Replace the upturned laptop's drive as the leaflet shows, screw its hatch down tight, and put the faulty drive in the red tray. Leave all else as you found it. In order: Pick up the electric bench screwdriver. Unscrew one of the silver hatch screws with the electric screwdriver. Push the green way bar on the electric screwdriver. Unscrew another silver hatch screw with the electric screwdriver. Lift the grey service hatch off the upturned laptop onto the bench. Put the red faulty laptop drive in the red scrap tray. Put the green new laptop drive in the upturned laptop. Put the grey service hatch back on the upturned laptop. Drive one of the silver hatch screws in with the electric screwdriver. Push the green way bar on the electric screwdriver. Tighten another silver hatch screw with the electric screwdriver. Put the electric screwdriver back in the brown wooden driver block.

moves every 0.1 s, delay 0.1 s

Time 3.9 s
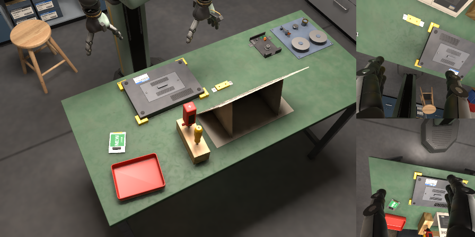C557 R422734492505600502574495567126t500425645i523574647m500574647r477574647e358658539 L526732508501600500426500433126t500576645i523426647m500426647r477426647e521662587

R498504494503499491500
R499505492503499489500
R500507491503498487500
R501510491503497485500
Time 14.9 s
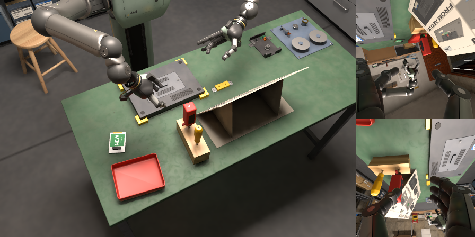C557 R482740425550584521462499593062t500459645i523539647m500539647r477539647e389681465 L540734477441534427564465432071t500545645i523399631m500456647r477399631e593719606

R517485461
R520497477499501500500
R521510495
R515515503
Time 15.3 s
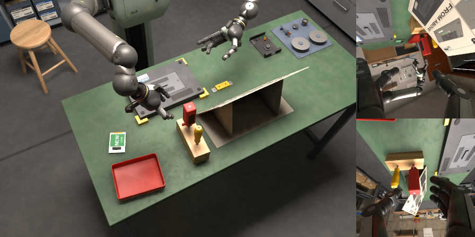C557 R490736410550584521462500593062t500459645i523539647m500539647r477539647e413679466 L541735477441534427564465432071t500545645i523399631m500456647r477399631e593719606

R509511504
R504505503
hold
hold
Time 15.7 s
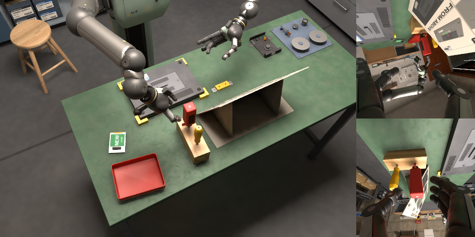C557 R495741410550584520463500593062t500459645i523539647m500539647r477539647e415682465 L540734477441534427564465432071t500545645i523399631m500456647r477399631e593719606

hold
hold
R498500501
hold
L498499500
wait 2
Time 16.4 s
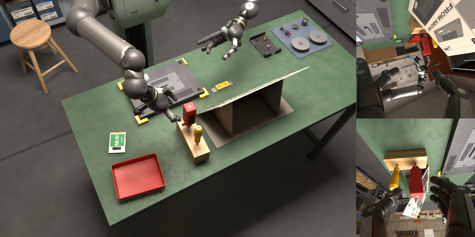C557 R495741410550584520463500593062t500459645i523539647m500539647r477539647e415682465 L540734477441534427564465432071t500545645i523399631m500456647r477399631e593719606

hold
R503506504t500503500i500497500m500497500r500497500
R509513507t500504500i500498500m500498500r500498500
R516522510t500511498i500494499m500494499r500494499
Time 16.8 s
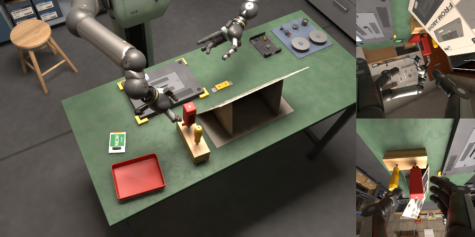C557 R496743411550584520463500593060t500460645i523538647m500538647r477538647e415683465 L540734477441534427564465432071t500545645i523399631m500456647r477399631e593719606

R521527511t500502500i500498500m500498500r500498500
R522528512t500506500i500496500m500496500r500496500
R521524511t500497500i500501500m500501500r500501500
R517518509t500498500i500501500m500501500r500501500
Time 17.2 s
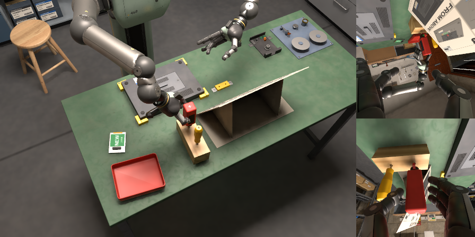C557 R507755416550584520463500593051t500466645i523534646m500534646r477534646e418691462 L540734476441534427564465432071t500545645i523399631m500456647r477399631e593719606

R511512506
R504506503
hold
R498499501
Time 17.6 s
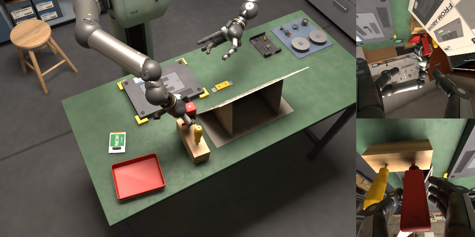C557 R510759417550584520463500593054t500463644i523535646m500535646r477535646e420693462 L541734477441534427564465432071t500545645i523399631m500456647r477399631e593719606

hold
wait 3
R497499500
hold
hold
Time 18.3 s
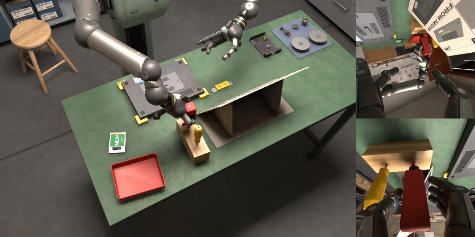C557 R510759417550584520463500593054t500463644i523535646m500535646r477535646e419693462 L540734477441534427564465432071t500545645i523399631m500456647r477399631e593719606

hold
Rt500503500i500497500m500497500r500497500
Rt500505500i500495500m500495500r500495500
hold
Rt500504500i500495500m500495500r500495500
Rt500504500i500495500m500495500r500495500
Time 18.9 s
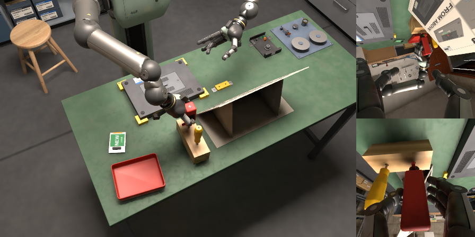C557 R510759417550584520463500593047t500467645i523532646m500532646r477532646e419693462 L540734477441534427564465432071t500545645i523399631m500456647r477399631e593719606

Rt500504500i500495500m500495500r500495500
Rt500504500i500495500m500495500r500495500
Rt500499500i500495500m500495500r500495500
Rt500499500i500501500m500501500r500495500
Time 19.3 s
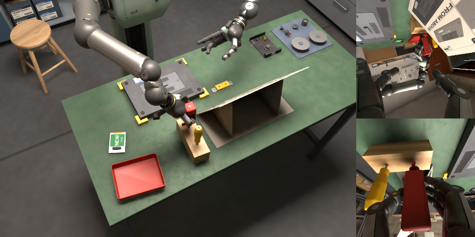C557 R510759417550584520463500593040t500470645i523527647m500527647r477526646e419693462 L540734477441534427564465432071t500545645i523399631m500456647r477399631e593719606

Rt500501500i500499500m500499500r500501500
Rt500511498i500496499m500496499r500498499
Rt500520495i500491498m500491498r500493498
Rt500518495
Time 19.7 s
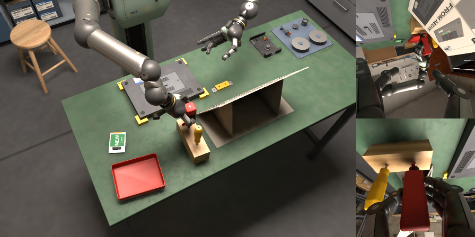C557 R510759417550584520463500593038t500470645i523526647m500526647r477525646e419693462 L540734477441534427564465432071t500545645i523399631m500456647r477399631e593719606

Ri500490497m500490497r500491498
R498498501 L497502498
R498496501 L495507492
R499490501i500490498 L490511485
R499483501t500519494i500489497m500489497r500490497 L484513479500499500500
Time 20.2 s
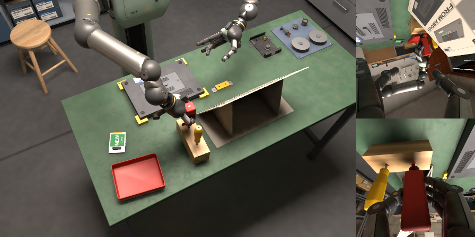C557 R510759417550584520463500593037t500471645i523526646m500526646r477524646e419693462 L540736475441534427564465432071t500545645i523399631m500456647r477399631e593720604

R498476502t500521493i500488497m500487497r500489497 L482513478
R497470502t500523492i500486497m500486497r500488497 L485508483
R498465502 L490504491
R498464502i500487496m500486496
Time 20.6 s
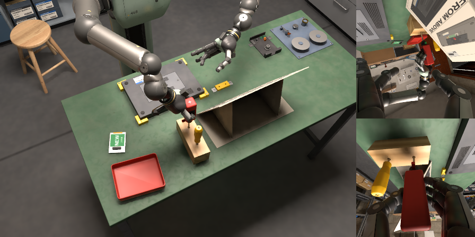C557 R510750417551584520463500593036t500471645i523525647m500525647r477524646e421688464 L534741466441534427564465432071t500545645i523399631m500456647r477399631e594722594

R499465506501503500500
R501467512503509501500 L499499501
R503479521506519501500
R506494531509527501500e465507489
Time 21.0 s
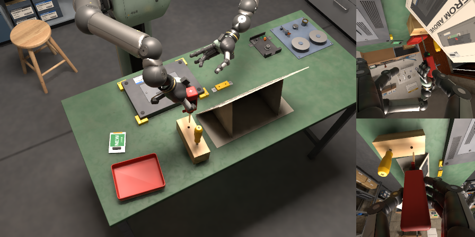C557 R511735419551584519469498595036t500471645i523525647m500525647r477524646e422681467 L533742465441534426565465432071t500545645i523399631m500456647r477399631e594722593

R506503536511532501500 L498499500
R508504541512537499500
R509503542512539497500
R508503539511535495500
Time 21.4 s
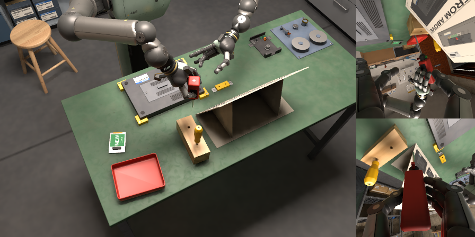C557 R515735434556583506516483597036t500471645i523525647m500525647r477524646e406686462 L533742465441534427565465432071t500545645i523399631m500456647r477399631e594722593

R507503534510530495500
R505502525508523496500
R503501516505514497500
R500500508503506498500
